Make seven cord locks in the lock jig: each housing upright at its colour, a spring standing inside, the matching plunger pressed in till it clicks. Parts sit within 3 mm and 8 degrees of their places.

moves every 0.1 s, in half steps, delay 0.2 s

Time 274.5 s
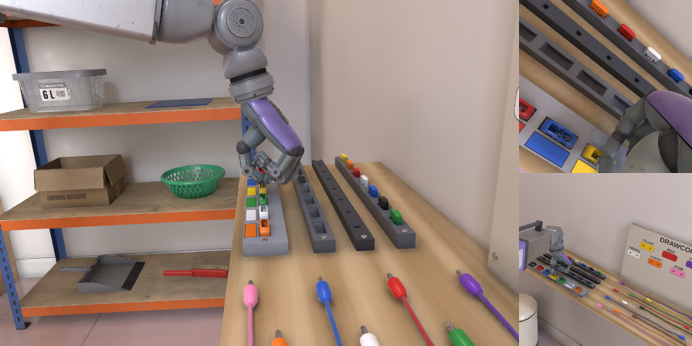C516 R497545395461592500592539493000t518541604i520553602m507533578r492529571l483531563e467482386

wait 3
Rt500501499i500499499
Rt499500500i500501500l499500500
Rt500499500l500501500
Rt500496500i499505501m500501503r500501503l500500502
Rt500497500i499504501l500501502
Rm500502505r500500505l500501503
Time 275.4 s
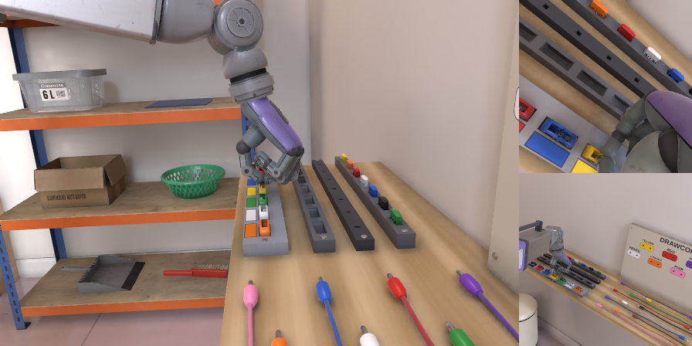C516 R497545395461592500592539493000t517540604i520554602m507533578r492529570l482531563e467482386

Rr500501503
Ri500501501m499501503r500501504l500501505
Rm499501503
Rl500500504
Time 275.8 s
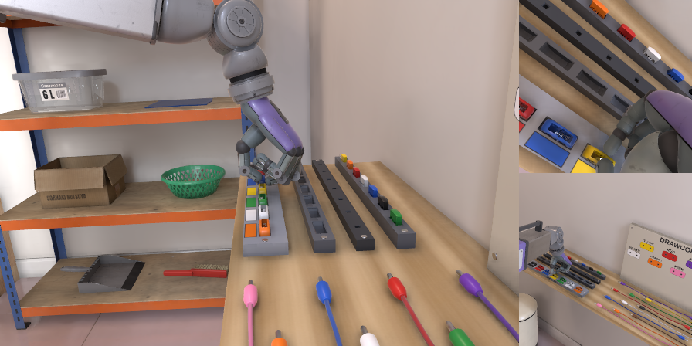C516 R497545395461592500592539493000t517537604i519558603m507535583r492530575l482532566e467482386

Rm500501502l500500501
Rm500501502l500500501
hold
Rm500500501
R500492500
R500486496
R505480478
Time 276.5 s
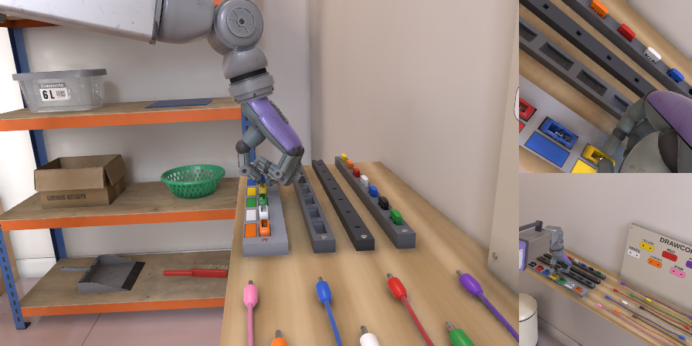C516 R497545395461592500592539493000t517537604i519558604m506537587r492531578l482532570e467482386

R510480460
R509484466
R504492484
hold
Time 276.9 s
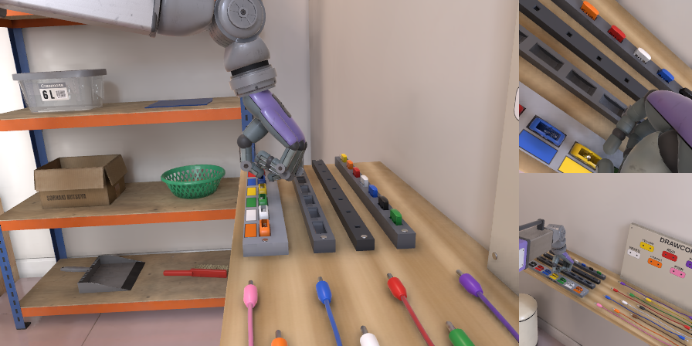C516 R498542392461592500592539493000t517537604i519558604m506536587r492531578l482532570e468479383

hold
R498494499t500496500i499503500
R498492499498500499500t500494502i499506501
R497492505487496495500i499505501
R497496514472492492500t500497500
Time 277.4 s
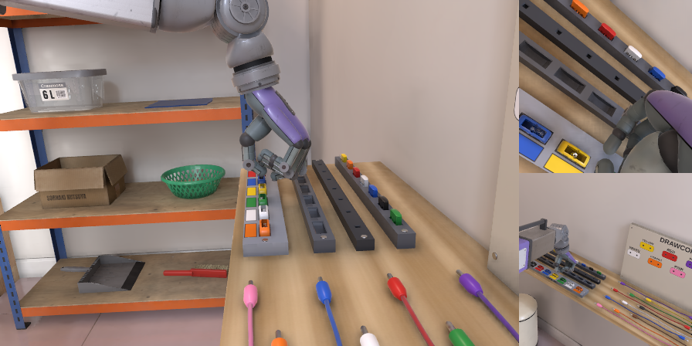C516 R499541390461592500592539493000t517537604i519558604m506536587r492531578l482532570e468479381

R496498521464490490500
R496500521463490490500
R494500520463490490500
R494500520463490490500
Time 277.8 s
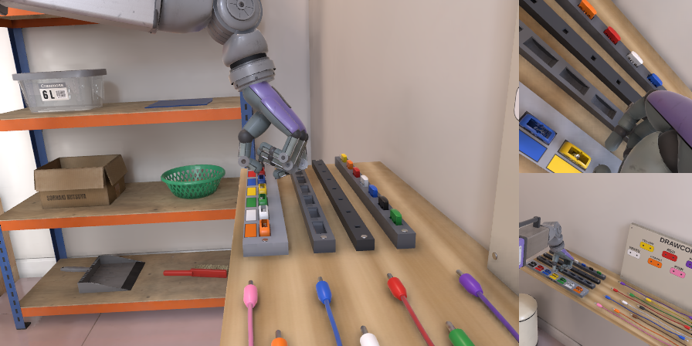C516 R499540391464593488593535492003t517532605i518564605m506536587r492531578l482532570e466479390

R494498520462490491500
R494500520462490491500
R496500521463490490500
R496500521464490490500
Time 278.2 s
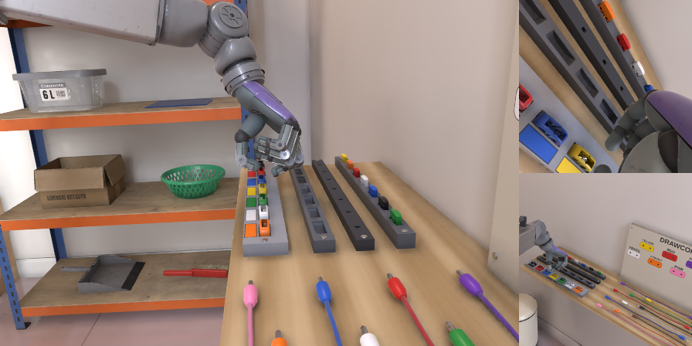C516 R498540395474587459596525490003t517532604i518564605m506536587r492531578l482532570e462482404

R496500521463490490500
R494500520463490490500
R494500520463490490500
R496500521462490491500
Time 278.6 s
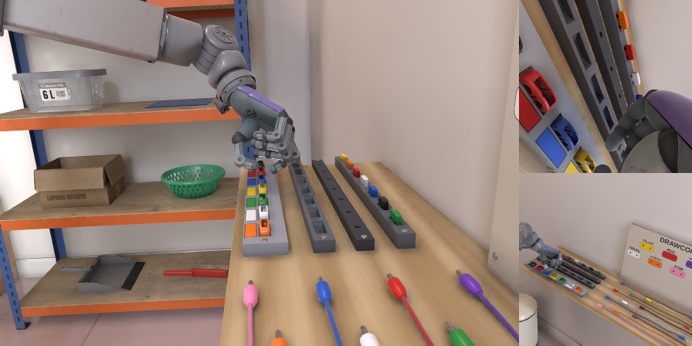C516 R498540398483576437598516492003t517532604i518564605m506536587r492531578l482532570e458489416

R496500521462490491500
R496500521463492490500
R494500520463490490500
R495500518466490491500
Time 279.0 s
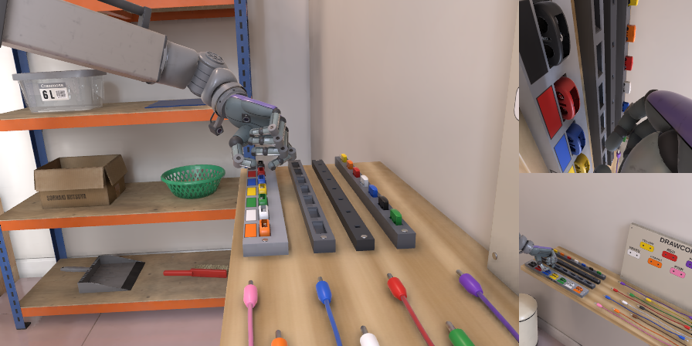C516 R498540402493558419600507496003t517532604i518564605m506536587r492531578l482532570e454498427

R496502512478494495500
R498502504490498497500
R498502499
hold
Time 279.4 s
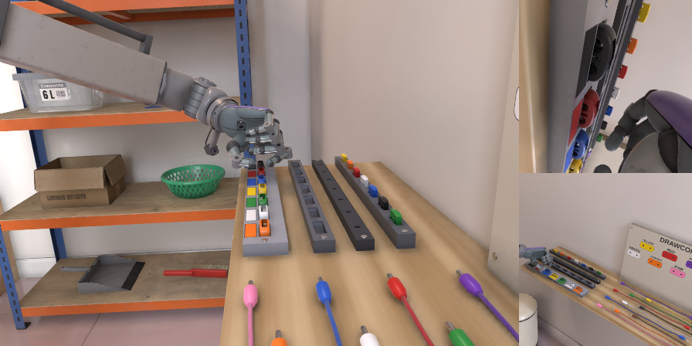C516 R497539405500539408600500501003t517532604i518564605m506536587r492531578l482532570e451507435

hold
hold
R501512498
R501524498
R501520498
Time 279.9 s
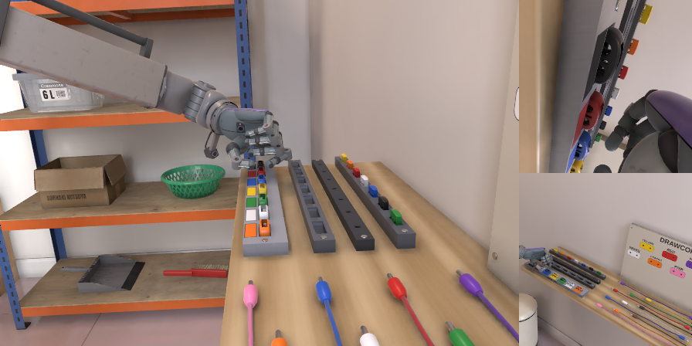C516 R497540405501538407600500501003t517532604i518564605m506536587r492531578l482532570e450508435

hold
hold
hold
R498500499
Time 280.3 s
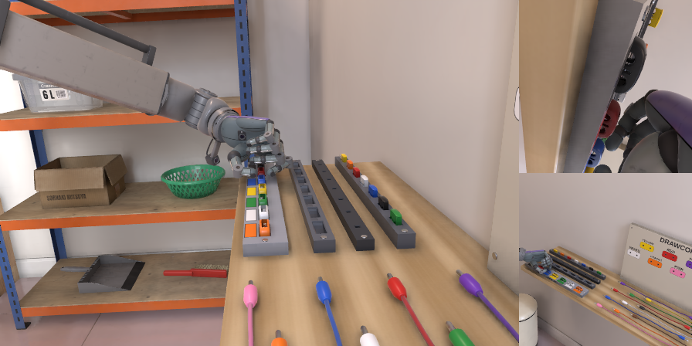C516 R497543405501538407600500501003t517532604i518564605m506536587r492531578l482532570e451511435

R498502499
R498504499
R499504497
R499504497
R499504497
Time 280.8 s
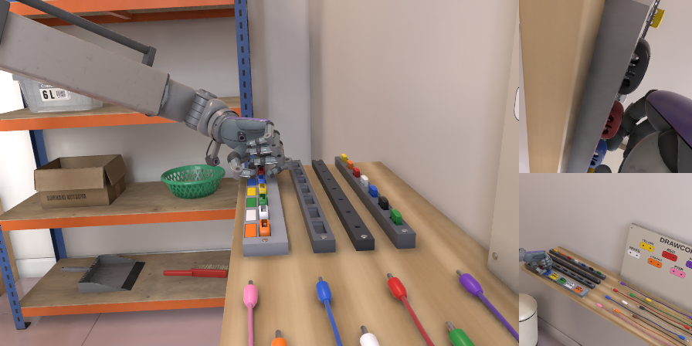C516 R497544405501538408600500501003t517532604i518564605m506536587r492531578l482532570e451511435

R498504499
hold
hold
hold
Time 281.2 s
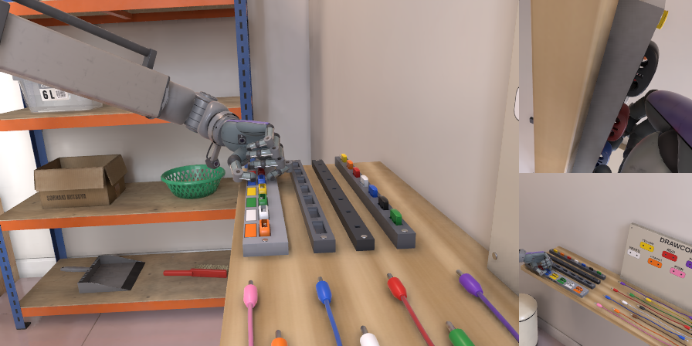C516 R497545405501538407600500501003t517532604i518564605m506536587r492531578l482532570e451512435

Rt500503500i500496499
Rt500505500i501495499
Ri501495499
Ri501495499
Rt500498499i500499499
Rt500500498i500497498m500499498r500500498l501500499
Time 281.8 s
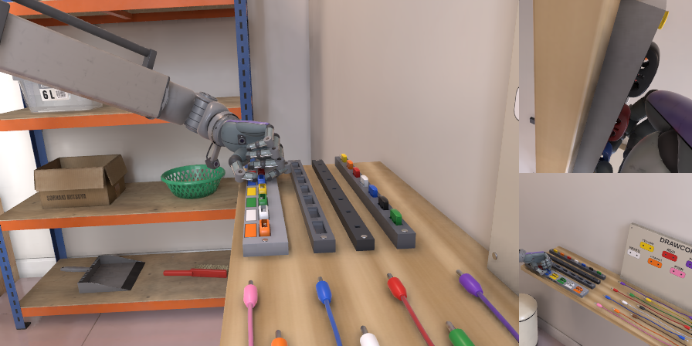C516 R497545405501538408600500501000t517535604i519560604m506536587r492531578l482532570e451512435

Rt501503497i501496497m500498496r500499496l501499496
Rm500498496l502499496
Rt500504499i501495498m500498496r500499496l502499496
Rm500498496r500499496l502500496
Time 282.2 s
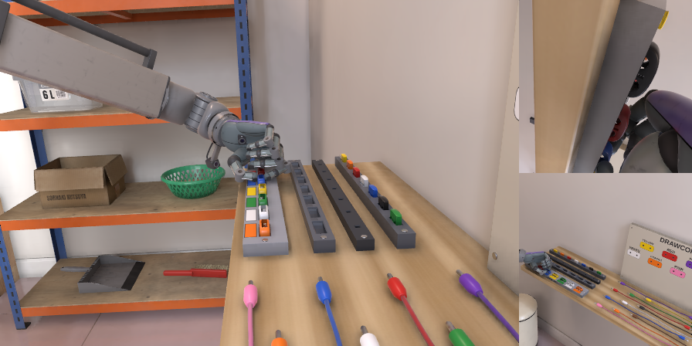C516 R497545405501538408600500501000t518535603i519558603m506535584r492531576l482532568e451512435

Rm500498496r500499496l501499496
Rm500499496r500499496l501499496
Rm500499496r500499496l500499496
Rm501499496r500499496
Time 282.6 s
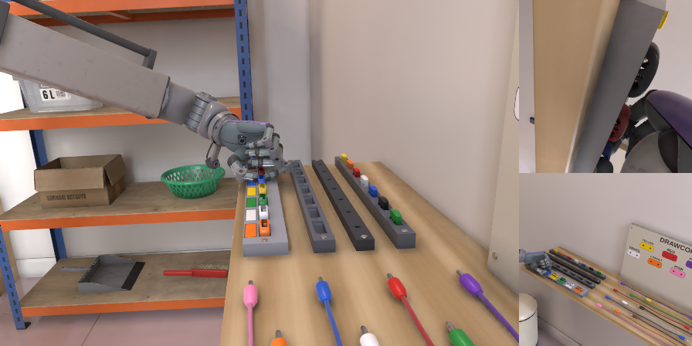C516 R497545405501538408600500501000t518536603i519558604m506533580r492530572l484531563e451512435

R499494497m501499496r500499496l500500498
R499488497m500499496r500499496l500501498
R498482499
R500480500m500500497r500500497
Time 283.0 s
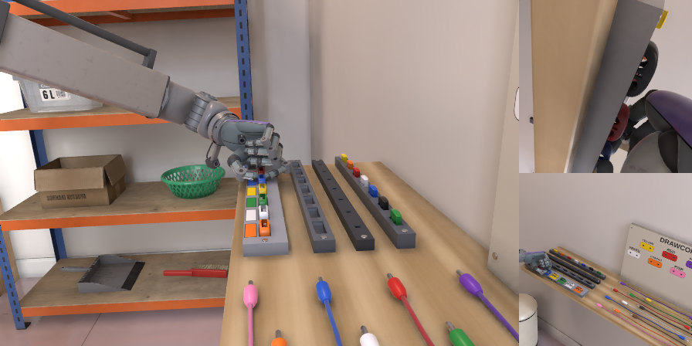C516 R497545405501538408600500501000t518536604i519559604m507532575r492528568l483530559e451512435

R500476500
R499468497
R498468499m500501498r500501498l501500500
R498480499
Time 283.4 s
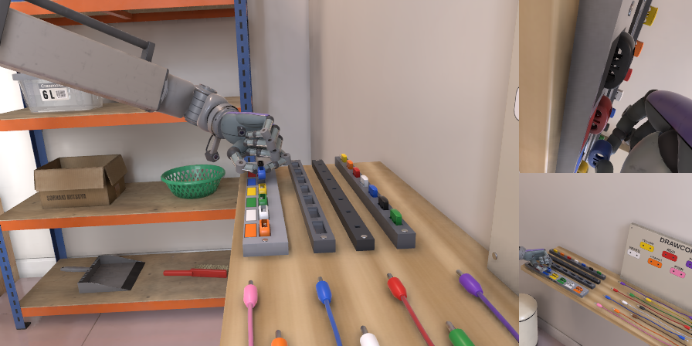C516 R497541405501538408600500501000t518536604i519558604m507532572r492528565l483531557e451509435

hold
hold
R507496479513500500500
R515494458528500499500
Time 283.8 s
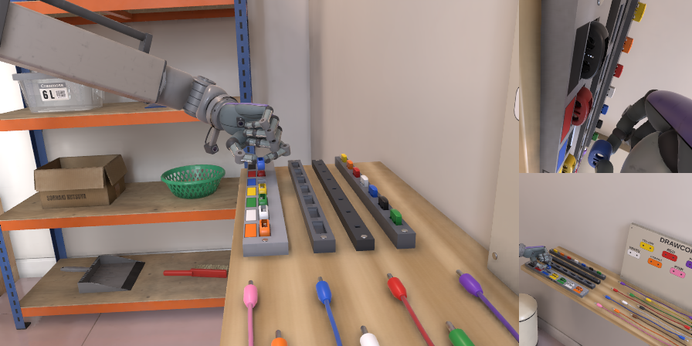C516 R497538405501538408600500501000t518536604i519558604m507532570r493529565l484531557e451506435

R520492445537500499500
R520492445537500499500
R521494446538500502500
R521494448538500502500
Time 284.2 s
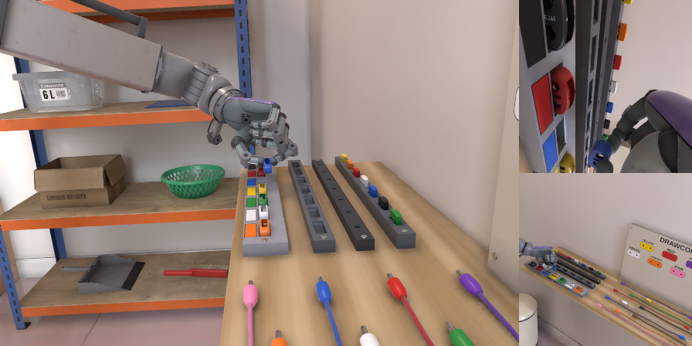C516 R500538398501554416600500501000t518536604i519558604m507532570r493529565l484531557e452500426

R519494447538500500500
R517494446537500499500
R519492447537500499500
R521492448537500499500
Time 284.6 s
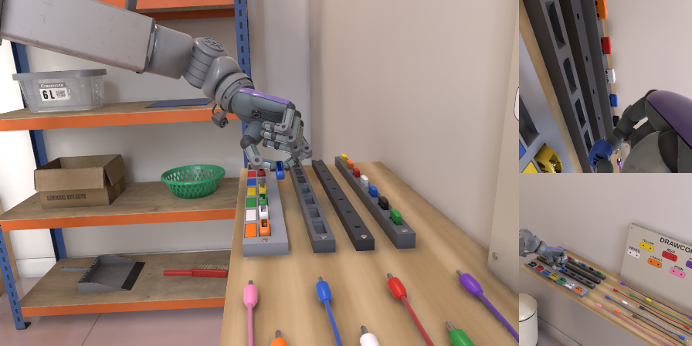C516 R504538388500573432600501501000t518536604i519558604m507532570r493529565l484531557e455491410

R519494447537500499500
R520496445537500499500
R521498443537500499500
R522502440537500499500
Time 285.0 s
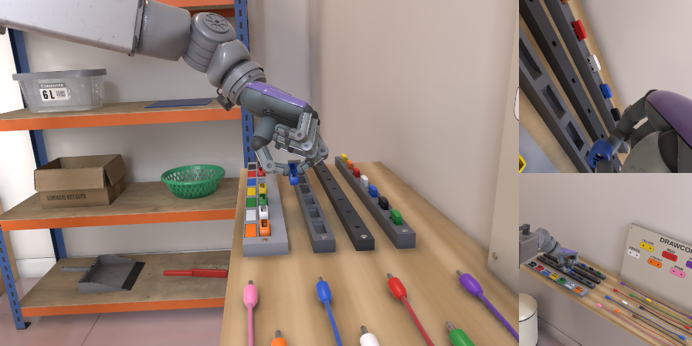C516 R508537380500586450600501501000t518536604i519558604m507532570r493529565l484531557e458485393

R522506437537500499500
R523508435536500501500
R524508436536500501500
R524508436537500499500
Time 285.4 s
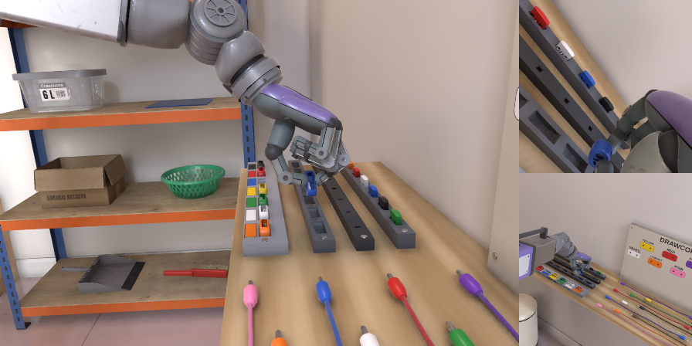C516 R513539368500597475600501501000t518536604i519558604m507532570r493529565l484531557e461483374

R523506438537500499500
R522506437535500498500
R523506438535502498500
R522508441537502499500
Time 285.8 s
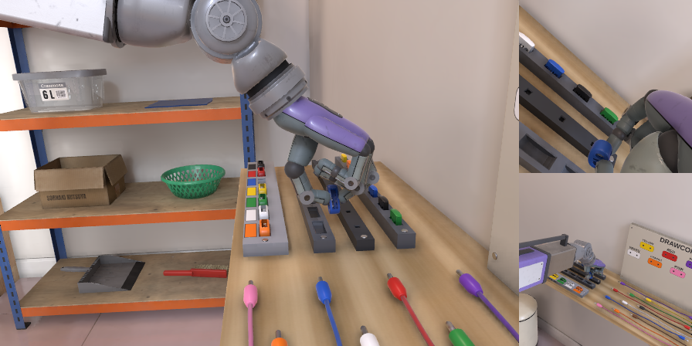C516 R519541357499600500600501501000t518536604i519558604m507532570r493529565l484531557e466483354

R514504460537500499500
R505502482537500499500
R499500497536500501500
R498500499536500501500
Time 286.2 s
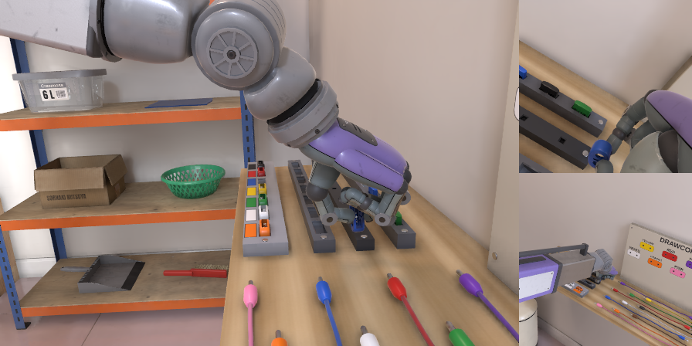C516 R522542348500597524600500501000t518536604i519558604m507532570r493529565l484531557e471487336

R498500499536500501500
R498500499537500499500
R498500499537500499500
R498500499537500499500
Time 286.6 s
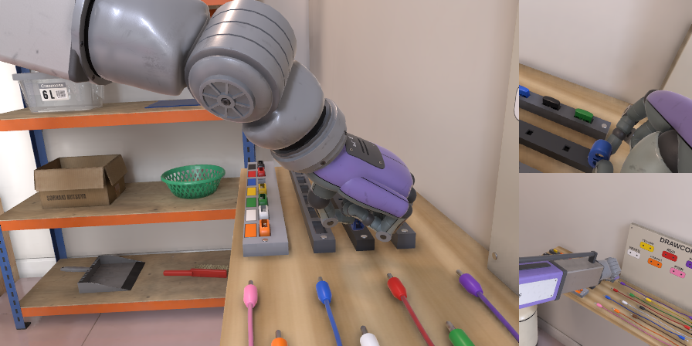C516 R522542349499589546600501501000t518536604i519558604m507532570r493529565l484531557e471491327

R496500498536500501500
R498500499536500501500
R498498499537500499500
R498496499538502500500
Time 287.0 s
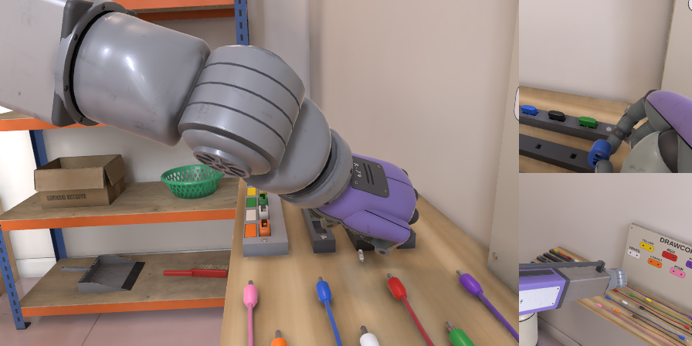C516 R522542350499575566600500501000t518536604i519558604m507532570r493529565l483531557e472498319

R498492499540500501500
R498492499540500501500
R498494499539500498500
R498494499539500498500
